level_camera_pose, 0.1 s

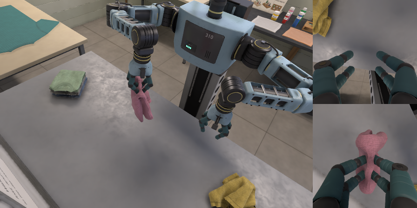R -28 530 558, -8 100 -4, 98 8 20, 1, tips 19 0 126, 19 17 130, -19 15 130, -19 -3 130. L 277 622 440, 0 100 0, -87 0 50, 44, tips 18 30 131, 19 -30 131, -19 -30 131, -19 31 131. Base. Camera 787, 6 74 67, 100 -9 0
R493632390492600496598508520001t500500500i500500500m500500500r500500500 L569655360500600500413500550044t500500500i500500500m500500500r500500500 B500500500

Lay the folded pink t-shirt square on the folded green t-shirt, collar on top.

R483632395486599492592516536000t500530475i500449450m500450450r500545446 L569655360500600499413500550044
